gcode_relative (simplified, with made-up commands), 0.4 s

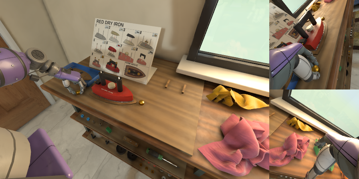R 462 -202 218, 0 0 -100, 100 0 0, 96, tips 15 -12 123, 21 106 124, 4 106 125, -13 107 122. L 322 570 28, 0 0 -100, -85 52 0, 17, tips 15 -29 124, 24 -61 125, 6 -62 125, -10 -40 65. Base. Head 41 43. Camera 174 54 459, 55 48 -68, 65 -76 0

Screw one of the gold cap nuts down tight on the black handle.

T2 G91 G1 X3.4 Y-2.2 Z23.6 A0.0 B0.0 C1.5 S2.5
T2 M100 (thumb) -0.5 1.1 0.9
T2 M100 (index) 0.2 1.5 -0.2
T2 M100 (ring) 0.0 -0.1 -2.6
